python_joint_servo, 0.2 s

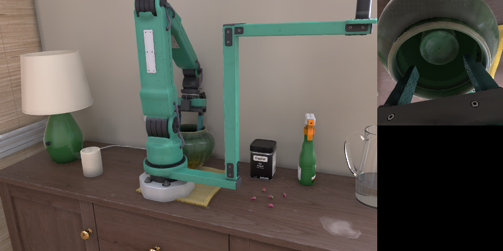R joints -3 -8 142 60 0, 193 9 930, -24 -1 -97, 5 -100 0, 71. Camera -885 -524 1332, 86 42 -30, 43 -90 -5
arm.servo_j([-0.049, -0.137, 2.483, 1.040, 0.002])
arm.gripper.move(0.071)

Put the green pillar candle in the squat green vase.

arm.servo_j([-0.050, -0.280, 2.369, 1.298, 0.003])
arm.gripper.move(0.110)
